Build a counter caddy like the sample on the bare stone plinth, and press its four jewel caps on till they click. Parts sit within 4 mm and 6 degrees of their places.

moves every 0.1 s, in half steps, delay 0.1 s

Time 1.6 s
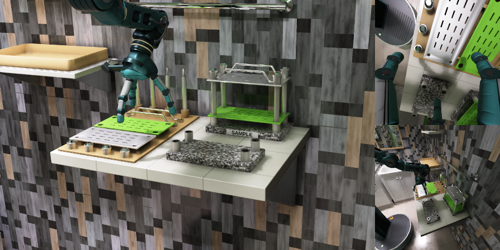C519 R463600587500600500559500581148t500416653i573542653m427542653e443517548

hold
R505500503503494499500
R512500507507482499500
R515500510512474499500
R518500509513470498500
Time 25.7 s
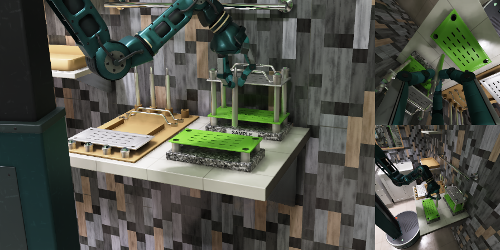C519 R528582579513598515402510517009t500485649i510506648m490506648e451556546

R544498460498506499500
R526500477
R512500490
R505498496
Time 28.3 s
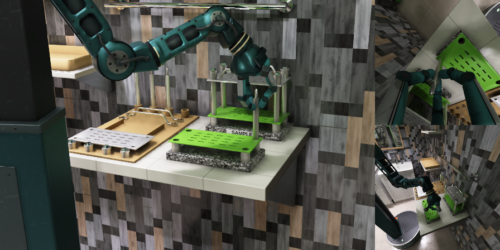C519 R539594569515598513403512522009t500485649i510506648m490506648e453556542

Rt500499500i501501500m499500500
Rt500499500i501501500m499501500
Rt500499499i502501499m499501499
hold
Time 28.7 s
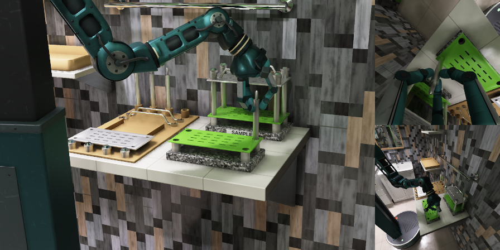C519 R539595569515598513403512522015t500482650i512507648m487507649e453556542

Rt500499500m499501500
hold
hold
R500480500t500498501i504502502m496502502
R496458503t500497502i505503504m495503503
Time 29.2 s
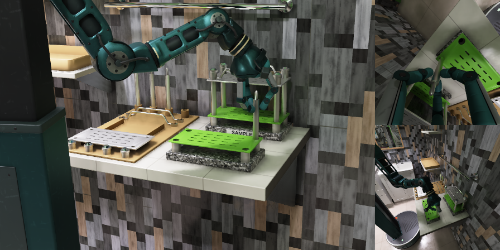C519 R539594569515598513403512522017t500481650i513508648m486508649e453556542

R490432511t500497502i506503504m495503503
R477420522500498500500t500497502i505503503m496502502
R453442545502494501500t500498501m497502501
R431474565502492501500
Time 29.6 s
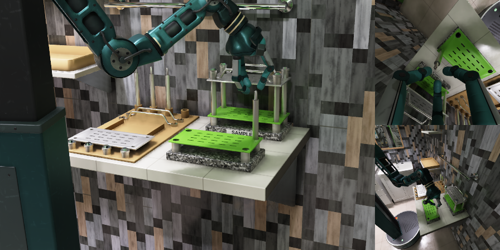C519 R535580572516598513403513521028t500477652i519511652m481511652e455554544

R423494572502492501500t500499500
R422498574502492501500
R421500576502492501500
R421500576502492501500
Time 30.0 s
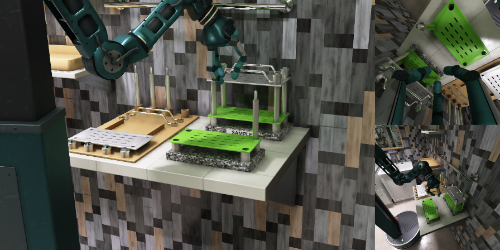C519 R519578589515598515402512516031t500476652i520512652m480512652e448557549

R422500574502492501500
R424500575503492499500
R428502577503490499500
R432504582502490501500
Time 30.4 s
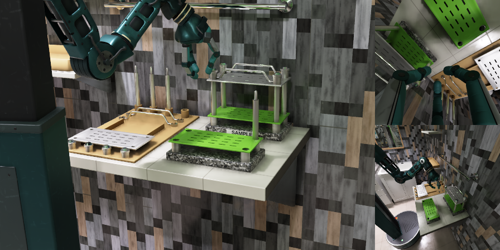C519 R502578606515597518401513510031t500476652i520512652m480512652e440558554

R438506587502492501500
R445510591502492501500
R452514595504490502500
R457516597504490500500
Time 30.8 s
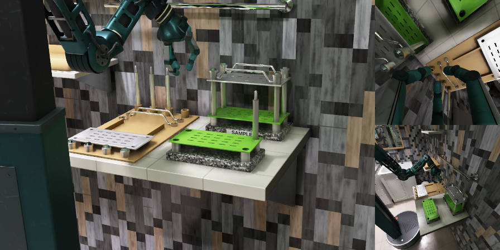C519 R487580628512597520401512502031t500476652i520512652m480512652e435555565

R460516597503492499500
R461516595503492499500
R463516591503492499500
R469516581502494501500
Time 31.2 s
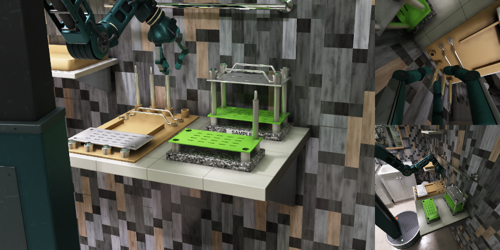C519 R480584647512597522401513497031t500476652i520512652m480512652e433550574

R479510557502496501500
R488504532503496499500
R494502515
hold
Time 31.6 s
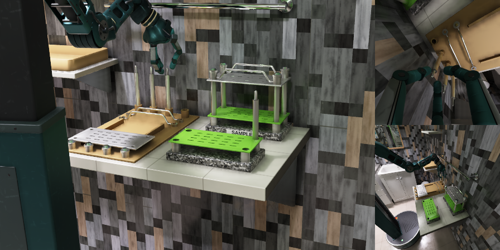C519 R476586659511597523401513494031t500476652i520512652m479512652e432544582

hold
hold
hold
R504514509
R509530518t500502500i498499500m501499500
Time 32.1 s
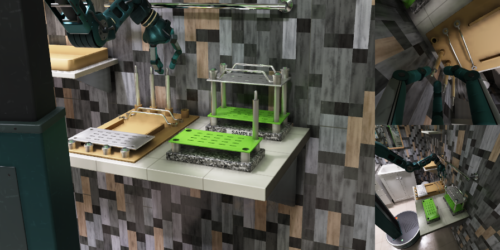C519 R476586659511597523401513494031t500476652i520512652m479512652e432544582

R508540520t500504499i495497498m504498499
R506546514t500515493i480489489m519489490
R504540509t500502500i499499500m502499500
R503530504t500509497i489494495m511494495
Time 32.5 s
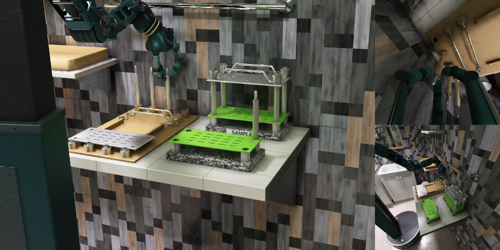C519 R478594662511597523401513493019t500482650i514508650m485509650e433541585

R499520497t500515493i485491492m516490490
Rt500514493m516490490
R500502500t500511495i489493494m512493494
Rt500513494i487492492m513492492
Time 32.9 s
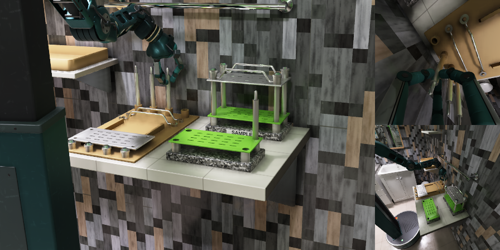C519 R478598663511597523401513494011t500484650i510506649m488507649e434540585

Rt500525485i474485479m527484479
Rt500534474i463479462m537478462
Rt500534473m538478461
Rt500534473
Rt500534474m537478462
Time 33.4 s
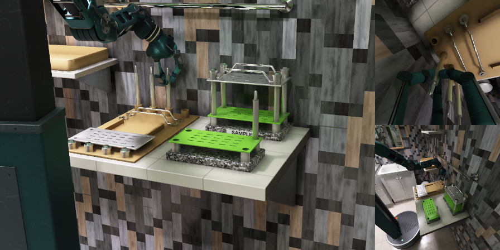C519 R478598662511597523401513494009t500485650i510506648m489506649e434540585

Ri463478462m537478462
R502498501
R502484501502500501500
R500468500
R495452493
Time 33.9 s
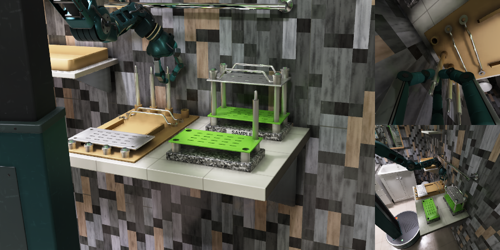C519 R478596663511597523401512494009t500485650i510506648m489506649e434540585

R490446477
R484450449
R483460421500502500500
R502474406497504501500
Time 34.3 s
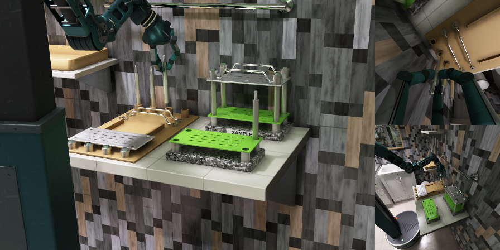C519 R475585655511596524401513494009t500485650i509505648m489506649e432545580

R526486403497506501500
R542494404497508501500
R545498406497508501500
R544498408497508501500
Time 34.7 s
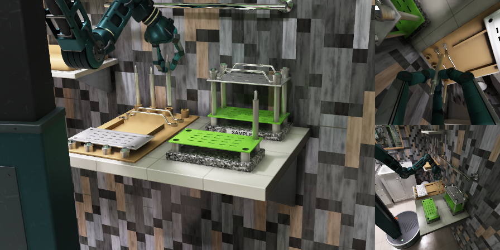C519 R481582633512597522401512499009t500485650i509505648m489506649e432555567

R544498408497508501500
R549498408497508501500
R552500410497508501500i464478462m536478463
R553500413497508501500
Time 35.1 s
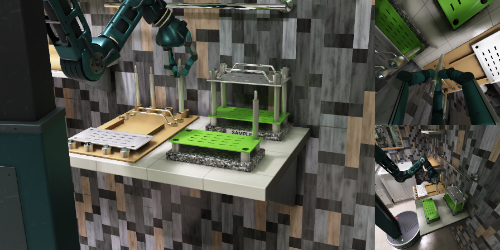C519 R491581613512597520401512504009t500485650i509505648m489506649e433559556

R555500414496508500500
R557500415496508500500
R557500417498508499500
R557500415498508499500
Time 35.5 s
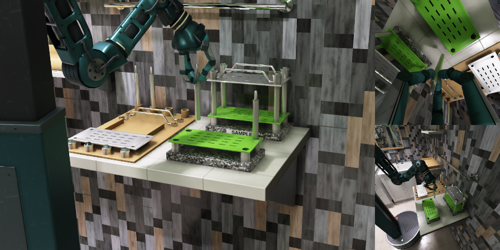C519 R503581594513598518401511510009t500485650i509505648m489506649e436561548

R557500415497508501500i464478462m536478463
R558500415497508501500t500534473i464478462m536478463
R558500415498508499500i464478462m536478463
R557500415498508499500i464478462m536478463
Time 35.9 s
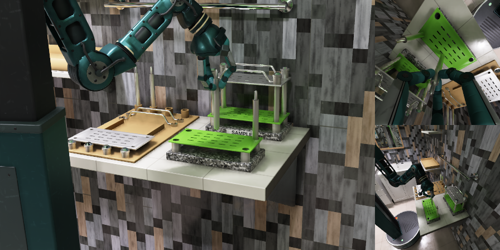C519 R515582574513598516402511516009t500485650i509505648m489506649e440561542

R556500416498506499500i464478462m536478463
R550500422497506501500i464478462m536478463
R545498433497506501500i464478462m536478463
R532498453498506499500i464478462m536477463
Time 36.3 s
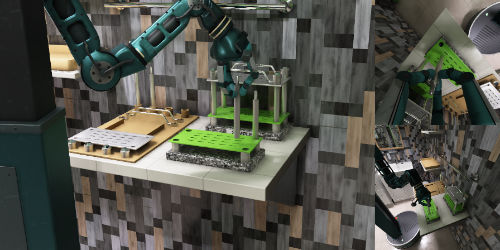C519 R527582556513598514403510520009t500485650i509505648m489506649e446560536

R519500472i464478462m536477463
R509500487i464478462m536477463
Ri464478462m536477463
Ri464478462m536477463
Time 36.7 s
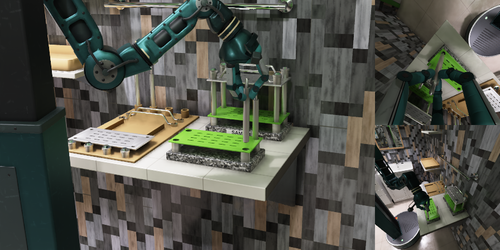C519 R531582551514598514403511522009t500485650i509505648m489506649e449559534

Ri464478462m536477463
Ri465478462m536477463
Ri465477462m536477463
R498500499i465477462m535477463
Ri465477462m535477463
Ri465477462m535477463
Ri465477462m535477463
R500504500i465477462m535477463
R499514497i465477462m535477463
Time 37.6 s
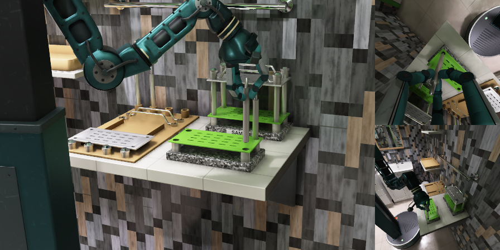C519 R530582551514598513403511522009t500485650i509505648m489506649e449559534

R497520496501502498500i465477462m535477463
R498518499i465477462m535477464
R498516499i465477462m535477464
R500516500i465477462m535477464
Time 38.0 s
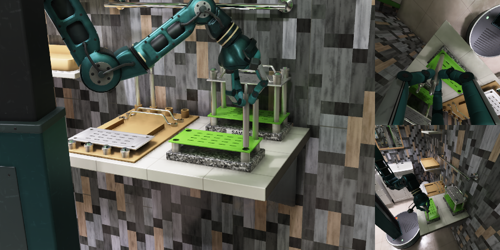C519 R530586550515598514403511523009t500485650i509505648m489506649e446560534

R500516500i465477462m535477464
R500514500i465477462m535477464
R500510500i465477462m535477464
Ri465477462m535477464
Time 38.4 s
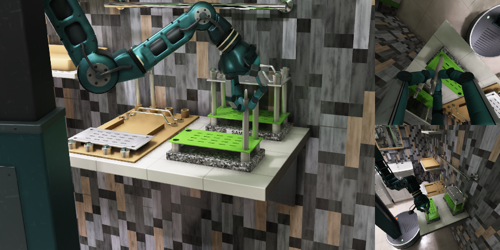C519 R530589550515598514403511523009t500485650i509505648m489506649e445560533

Ri465477462m535477464
Ri465477462m535477464
Ri465477462m535477464
R500504500i465477462m535477464
R500516500i465477462m535477464
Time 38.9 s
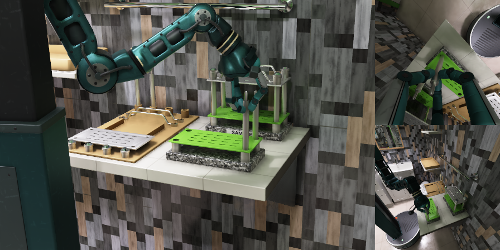C519 R530590550515598514403511523009t500485650i509505648m489506649e445561533

R500522500t500535473i465477462m535477464
R500522500i465477462m535477464
R500516500t500519488i479486484m520486485
R498508499t500500499i499500500m501500500
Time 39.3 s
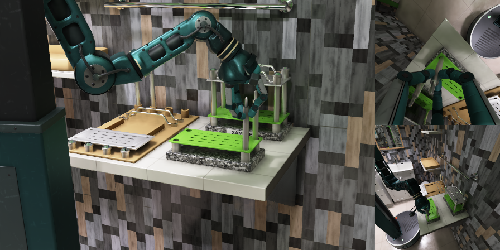C519 R530594550515598514403511523009t500485650i509505648m489506649e444561533

Rt500499500i501500500m499500500
Rt500499500i501501500
Rt500499500i501501500m499501500
Rt500499500i502501500m499501500
Rt500498500i503502500m497501500
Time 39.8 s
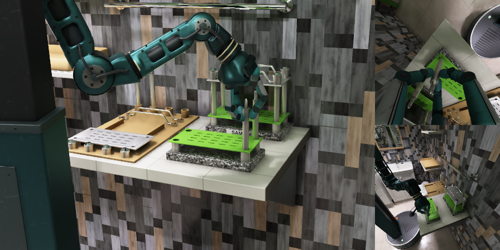C519 R530595550515598514403511523015t500481650i512507649m487508649e443561533

hold
Rt500498500i504502501m497502501
Rt500497501i505503502m496503502
Rt500496501i506503502m495503502
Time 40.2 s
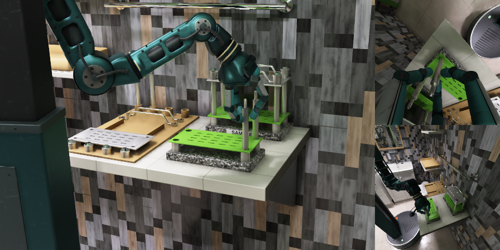C519 R530595550515598514403511523022t500479651i516509650m484509650e443561533

Rt500496502i505503503m495503502
Ri504502501
Ri503502501
hold
R500490500
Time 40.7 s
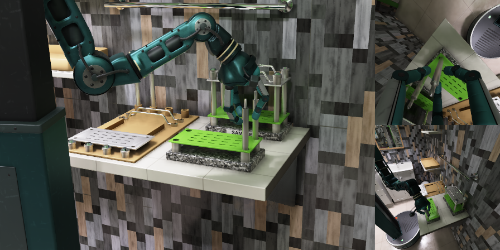C519 R530595550515598514403511523032t500475652i521512652m479512652e443561533

R500472500
R497446505502498501500i499500500
R492424516
R477428540500498500500
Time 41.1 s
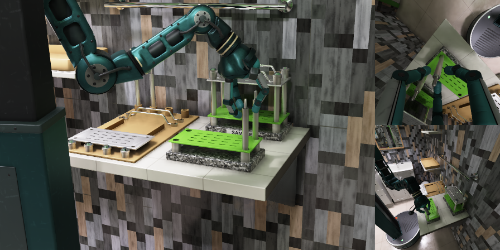C519 R530588551515598514403511523033t500475652i522513652m479512652e445560533

R459460569500494500500
R448484586500492500500
R443496590502494501500
R445500591502494501500
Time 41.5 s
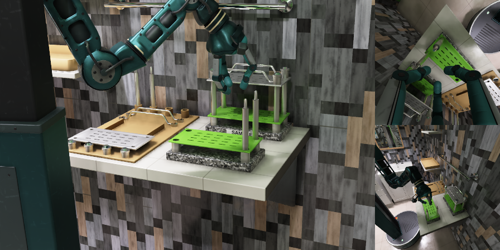C519 R522578564515598515403512519033t500475653i521512652m479512652e445560539

R445500591502492501500
R445500591502492501500
R445500591503494499500
R445500591503494499500
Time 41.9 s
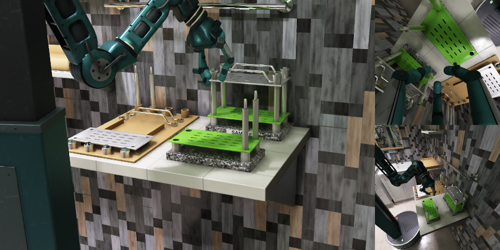C519 R510578584514598517402512514033t500475653i521512652m479512652e440560545

R445500591502492501500
R445500591502492501500
R445502591502492501500
R445506591502494501500
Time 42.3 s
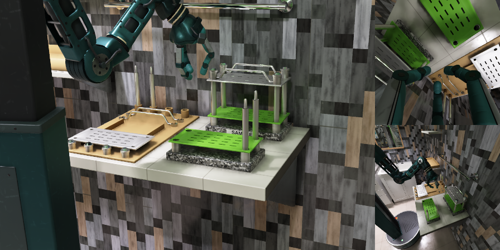C519 R498578605514597518401512509033t500475653i521512652m479512652e437559553

R445508591503494499500
R446510589503492499500
R446510589502492501500
R444512588502492501500
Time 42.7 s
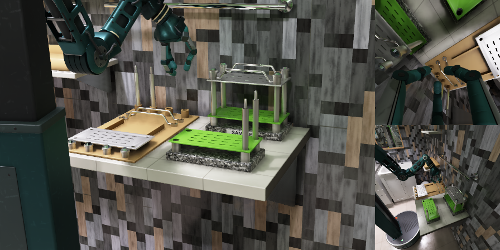C519 R485580627513597520401512503033t500475653i521512652m479512652e433555565

R444514588503494499500
R446514589503494499500
R446514589503492499500
R446514585502492501500
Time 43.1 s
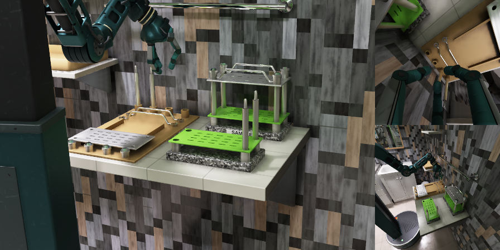C519 R473583648512597522401513498033t500475653i521512652m479512652e429549576

R452512578502494501500
R463508562503496499500
R474506541
R487502520502498501500
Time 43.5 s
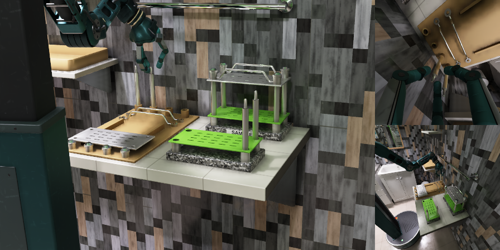C519 R464585662511597523401513495033t500475653i521512652m479512652e427543584

R496500507
hold
R500500500500500500500
hold
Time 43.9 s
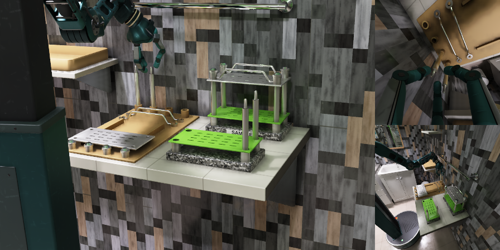C519 R463586665511597524401513494033t500475653i521512652m479512652e426541586

hold
hold
R504514509
R509530518t500503500i499499500m502499500
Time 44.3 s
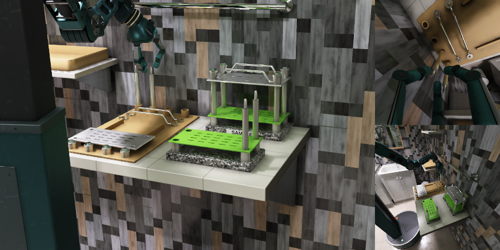C519 R463587666511597523401513494033t500475653i521512652m479512652e427541587

R509540518t500504499i496498499m504497499
R508546515t500518492i479488489m521488489
R505542507t500502500i498499500m502499500
R501528503t500509497i489494495m511494495
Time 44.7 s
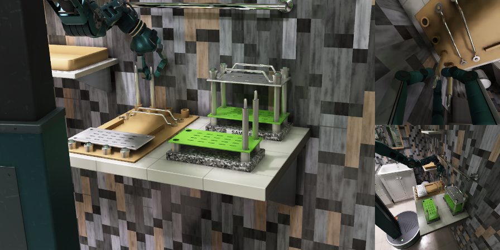C519 R464595669511597523401513494012t500484649i512507648m488507648e428538590

R497520496t500514493i486492492m516491490
Rt500514493i486492492m515491491
Rt500510496i491494496m510494495
R500502500t500512495i488493494m512493493
Rt500524486i475485481m526485480
Rt500535474i463479463m538478462
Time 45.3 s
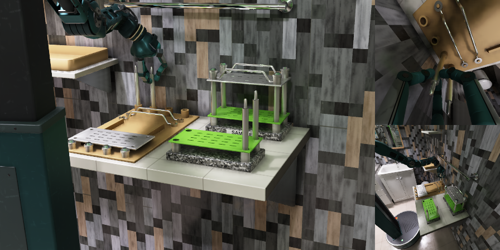C519 R464598669511597524401513494011t500485650i511506649m489507649e428537590

Rt500535473i463479462m538478461
hold
hold
Rm537478462
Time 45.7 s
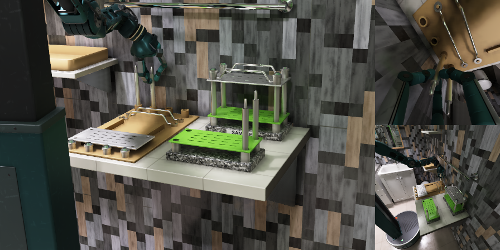C519 R464598669511597523401513494009t500486650i511506648m490506648e428537590

R501500503
R501484503
R500466500
R495450488
R488442471
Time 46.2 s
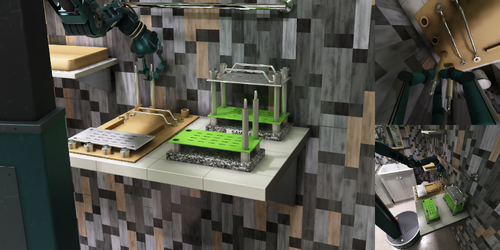C519 R464595669511597523401512494009t500486650i511506648m490506648e428537590

R484448440
R490460413
R514478401497502501500
R539490401496504500500
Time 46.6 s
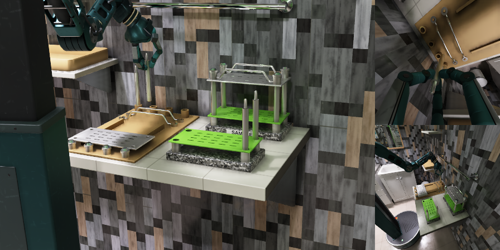C519 R462583657511596524401513494009t500486650i510506648m490506648e425547580

R551498403496504500500
R553500404496504500500t500534473i464478463m536478463
R553500404497504501500
R552500405497504501500
